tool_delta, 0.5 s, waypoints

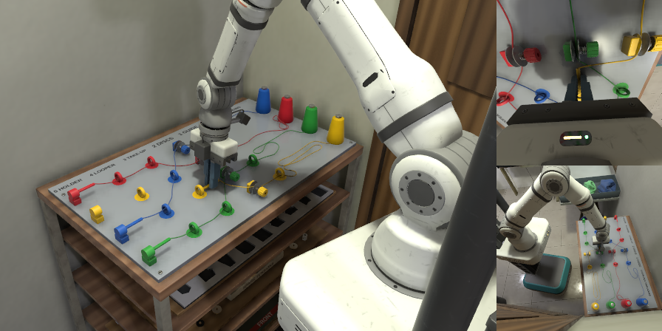R -72 630 889, -7 100 -6, 74 1 -67, 6. Base. Camera 649, 1 55 84, 100 -2 0

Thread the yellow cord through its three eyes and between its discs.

R477500504500500500529 B500500500
